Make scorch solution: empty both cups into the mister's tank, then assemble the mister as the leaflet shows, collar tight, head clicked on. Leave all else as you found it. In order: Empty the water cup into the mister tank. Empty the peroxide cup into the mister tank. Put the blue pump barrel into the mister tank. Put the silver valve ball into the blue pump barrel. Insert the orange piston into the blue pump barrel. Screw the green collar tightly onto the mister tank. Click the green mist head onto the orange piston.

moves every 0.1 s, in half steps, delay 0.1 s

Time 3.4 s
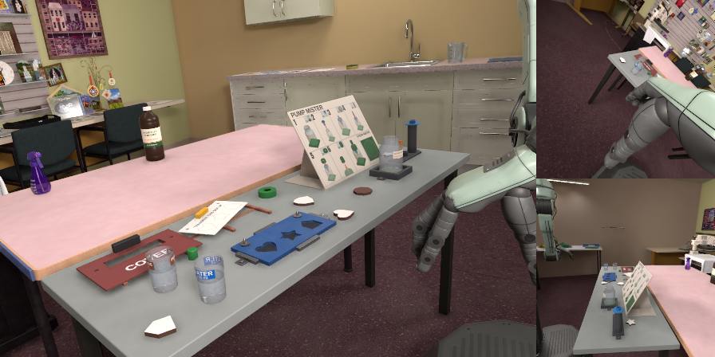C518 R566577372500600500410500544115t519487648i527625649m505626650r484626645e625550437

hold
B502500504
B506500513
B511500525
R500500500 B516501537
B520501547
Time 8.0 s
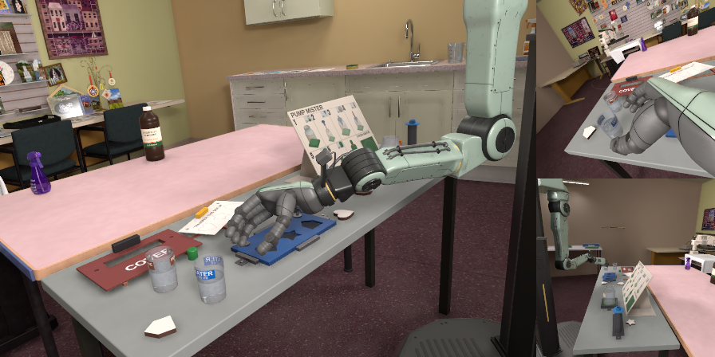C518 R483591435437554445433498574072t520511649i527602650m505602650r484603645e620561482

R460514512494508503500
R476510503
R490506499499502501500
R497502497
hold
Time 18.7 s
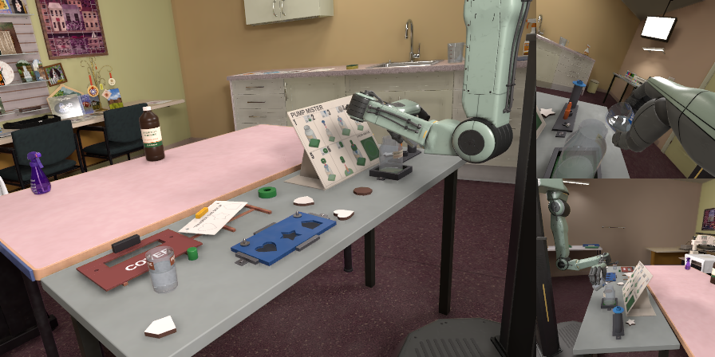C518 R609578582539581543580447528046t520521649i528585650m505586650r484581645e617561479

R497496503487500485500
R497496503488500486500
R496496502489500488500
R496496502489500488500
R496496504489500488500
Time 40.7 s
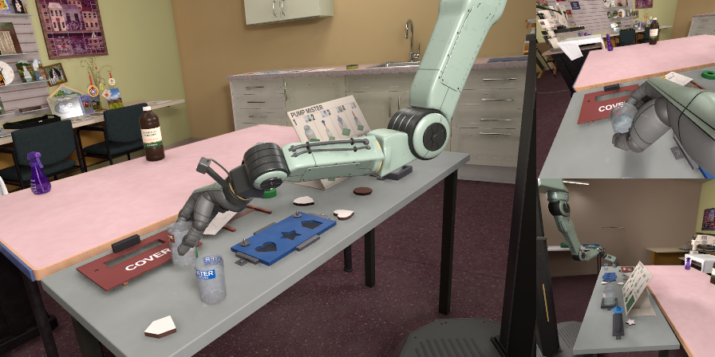C518 R450593449439577481470500595046t520520649i527584650m505585650r484579645e578552464

R559468572500518500500
R559470572500518500500
R557470571501518501500
R559470572501518501500
R559470572500518500500
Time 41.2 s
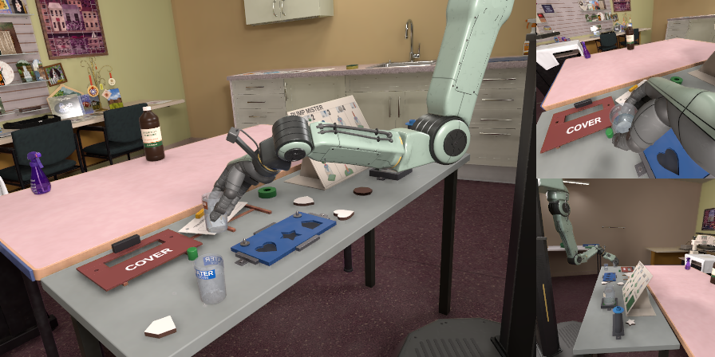C518 R467584469436577490485500599046t520520649i527584650m505585650r484579645e591558471

R559472572500518500500i500490498m500493497
R560474573501518499500
R562474572501518499500
R560474571501518501500
R562474569501518501500
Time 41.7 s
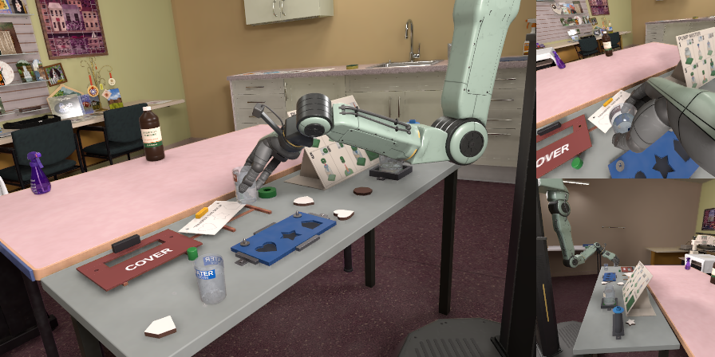C518 R484577489436577500501501600046t520520649i527584650m505585650r484579645e603560476

R563474570501518499500
R563474570501518499500
R564476569500518500500
R564478569500518500500
R564478569503518500500
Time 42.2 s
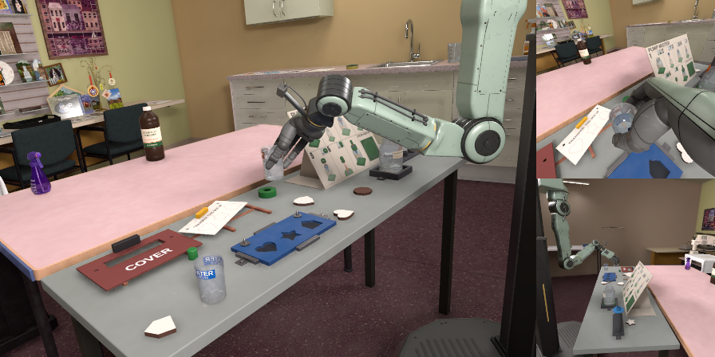C518 R501570508437577510517501598046t520520649i527584650m505585650r484579645e615561479

R567478569503518500500
R567478566500518500500
R568480565500518500500
R568482565501518499500
R571482564501518499500
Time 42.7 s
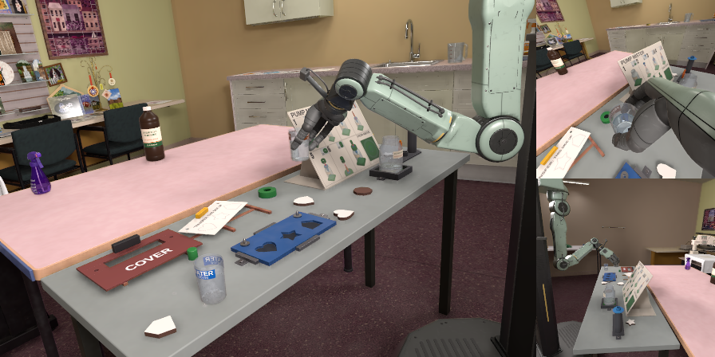C518 R520564527439577520533501595046t520520649i527584650m505585650r484579645e625561479

R571484564500520497500
R573484563500520497500
R574486561498520496500
R575488560498522496500
R574488559497522494500
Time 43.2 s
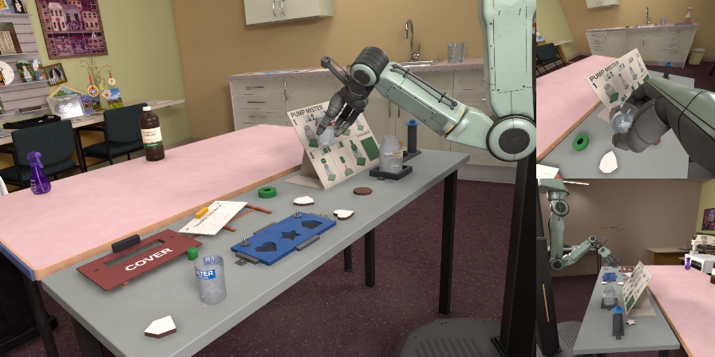C518 R540560544445578529548502588046t520520649i527584650m505585650r484579645e630560475

R575490557497520494500
R578492557497520494500
R579494555496520496500
R582496553497520497500
R582500550498520496500
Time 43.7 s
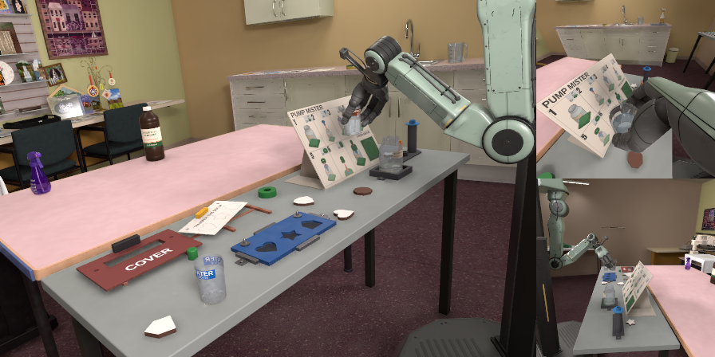C518 R562557560454582535563503577046t520520649i527584650m505585650r484579645e628560470

R583504548498518493500
R584510544498516487500
R584514541498516485500
R584518538499516480500
R581524536500516476500
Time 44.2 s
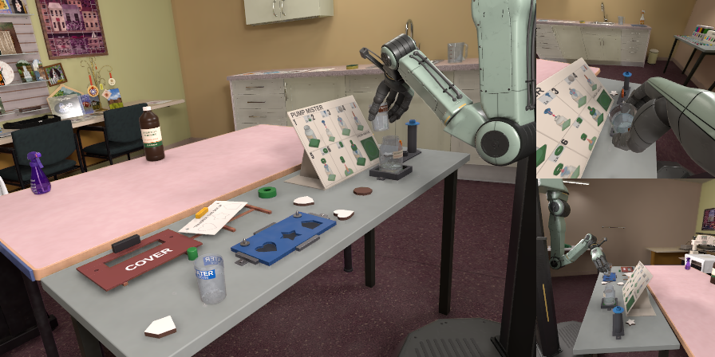C518 R586559572466586538575500566046t520520649i527584650m505585650r484579645e625560467

R575534533500514470500
R571542532500514467500
R560546530500512467500
R547546529501510469500
R534542525501508472500
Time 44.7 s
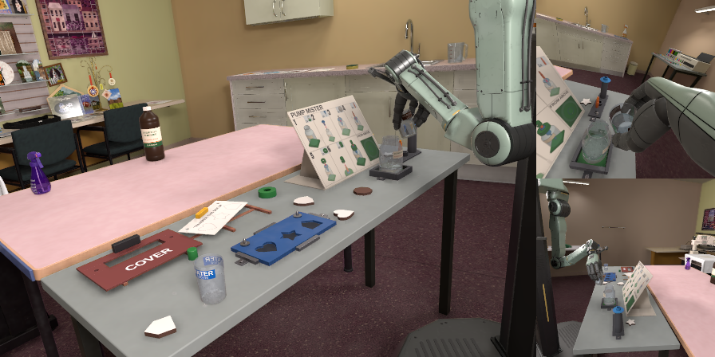C518 R607569581494592540580481557046t520520649i527584650m505585650r484579645e623560467

R521536522502506474500
R509526517502504480500
R502516510499502486500
R500508506500500492500
R500502503500500494500
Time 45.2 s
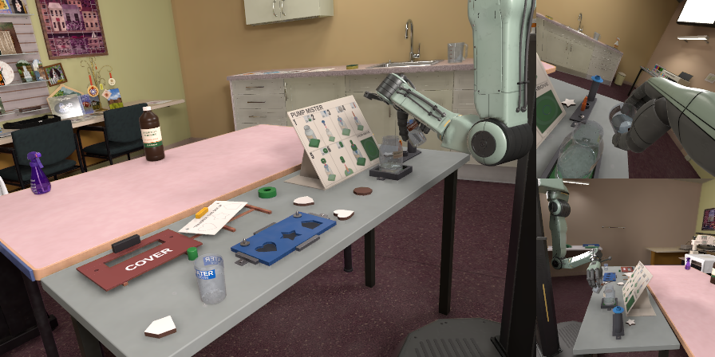C518 R614578586514591540577465553046t520520649i527584650m505585650r484579645e622560469

hold
hold
hold
hold
hold
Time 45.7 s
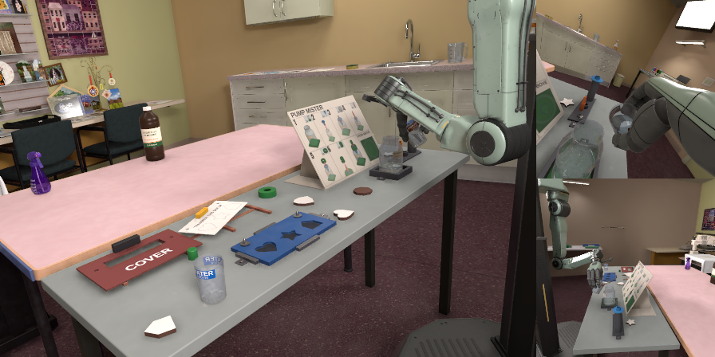C518 R614578586517590540576462553046t520520649i527584650m505585650r484579645e621560470

hold
Rt502516498i500491499m500493498
hold
hold
hold
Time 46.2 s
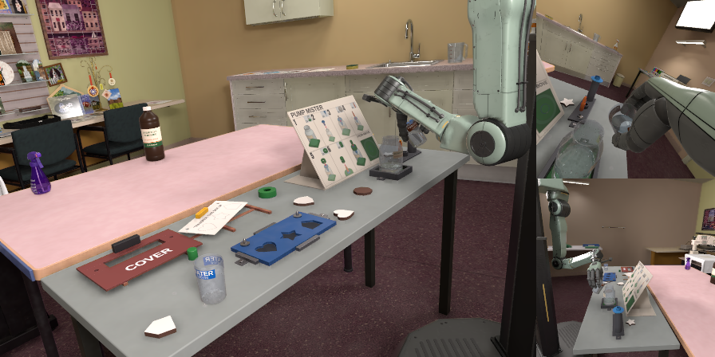C518 R614578586517590540576462553046t520520649i528584651m505585650r484579645e621560470

hold
hold
hold
hold
hold
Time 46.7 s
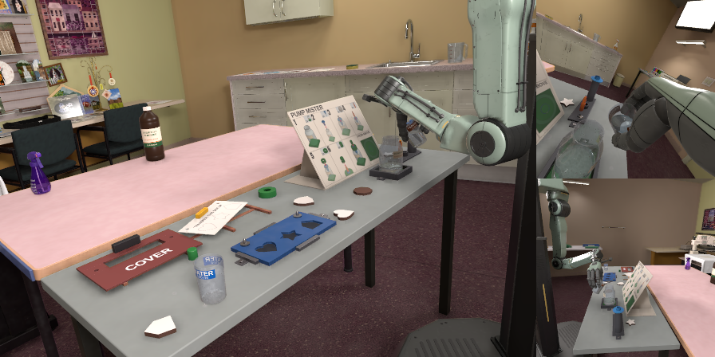C518 R614578586517590540576462553046t520520649i528584651m505585650r484579645e621560470

hold
hold
hold
hold
hold
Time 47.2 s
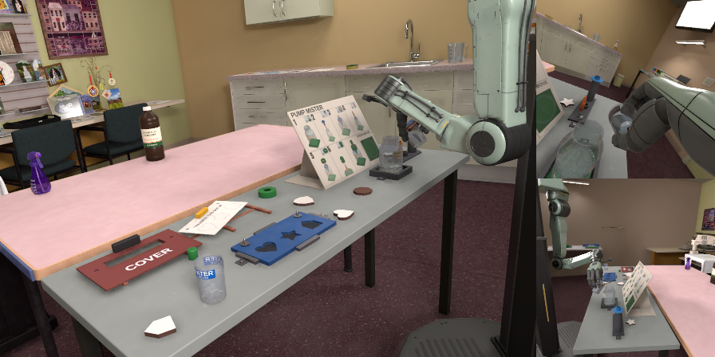C518 R614578586517590540576462553046t520520649i528584651m505585650r484579645e621560470

hold
hold
hold
hold
R496498502498500496500
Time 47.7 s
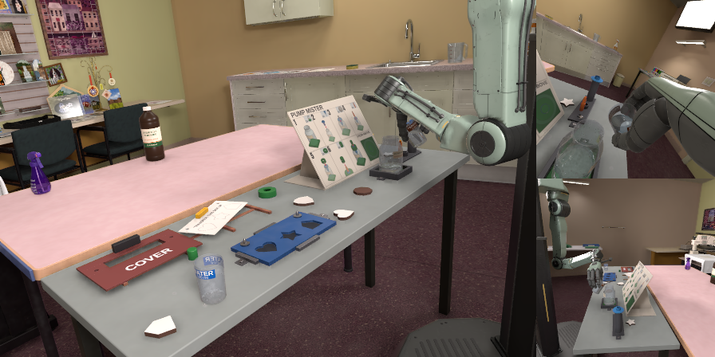C518 R614578586517590540576462553046t520520649i528584651m505585650r484579645e621560470

R492496503497500489500
R490496505495500482500
R490498505493500478500
R489498503490500475500
R489498503492500474500t500518497i499488497m501493499r500498500
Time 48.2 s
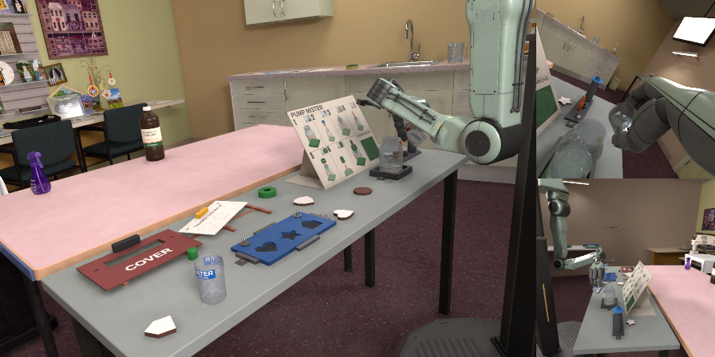C518 R612577587528589537571455555046t521520649i528584651m505585650r484579645e620561474

R490496505493500475500
R492496503492500476500
R493498502492500479500
R494498500492500482500
R496498502493498483500
